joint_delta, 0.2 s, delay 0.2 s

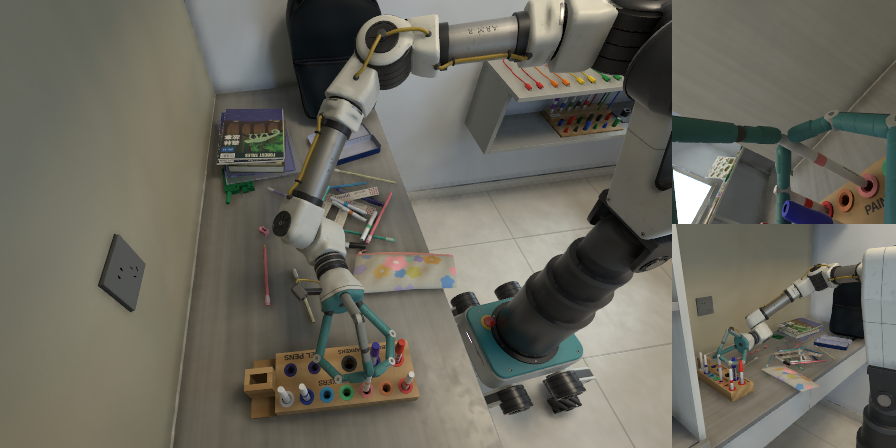R joints 88 25 -120 74 -149 -53 47, 555 149 146, -8 100 -2, 3 -2 -100, 8, tips 0 -9 167, 9 5 167, -10 5 167. Torso joints 309. Base. Camera 622 250 697, -12 -60 -79, -97 23 -3

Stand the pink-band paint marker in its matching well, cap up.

R498499500500500501498492t500502499i496499498m504499499 B500500500
